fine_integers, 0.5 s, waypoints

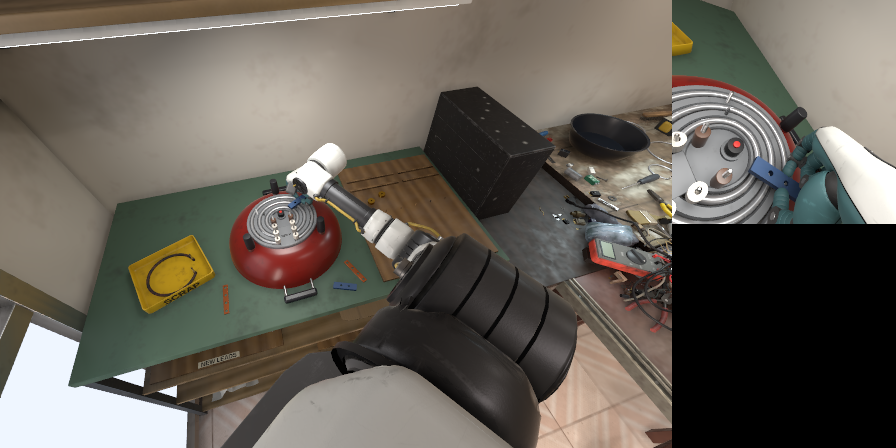R 493 -454 116, 0 0 -100, 100 -7 0, 6, tips 18 32 107, 18 60 108, 6 45 62, -10 43 56, -22 42 51. Base. Head -51 51. Camera 39 -65 732, 40 -49 -78, -78 -63 0
49256,-45408,11593,22999,21372,77,589,1752,3164,10666,1794,6031,10837,613,4476,6235,-1005,4299,5578,-2176,4161,5104,0,0,0,-8902,8883

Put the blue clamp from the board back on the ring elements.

49139,-45340,10838,22999,21375,81,0,1714,3653,10378,1940,5303,10495,611,4478,6227,-1019,4328,5555,-2137,4160,5105,12,-23,1,-8898,8883
